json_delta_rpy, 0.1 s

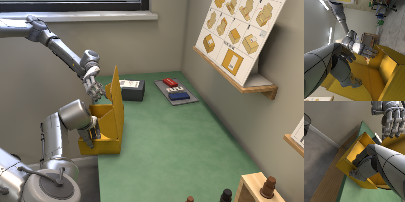R 470 -24 859, 16 -4 -99, 21 98 0, 4, tips 17 39 134, 24 60 136, 6 59 135, -11 57 130. L 537 134 966, 43 -68 -60, 55 72 -42, 66, tips 12 -11 134, 25 -94 135, 7 -93 135, -11 -94 131. Base. Camera 445 -803 1495, 28 82 -51, 95 -30 3

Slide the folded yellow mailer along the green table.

{"right": {"grip": 0.00}, "left": {"position": {"x": -13.1, "y": 6.0, "z": 0.0}, "grip": 0.61}}
